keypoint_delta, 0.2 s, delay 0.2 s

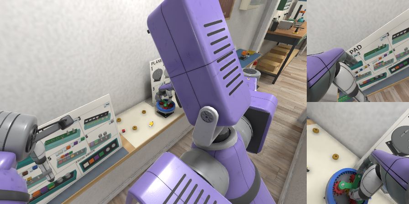R 81 576 774, 0 100 -2, -78 1 62, 28, tips 16 16 124, 16 75 125, 6 44 71, -10 40 63. L -277 371 227, 0 100 0, 76 0 -65, 96, tips 15 12 123, 21 -106 124, 4 -106 125, -13 -107 122. Base. Camera 1544, 2 61 80, 100 -3 0

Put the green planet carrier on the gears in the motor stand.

R499500499487500514512499499t499502500i499498500m500500497r500501497 L500500500 B500500500
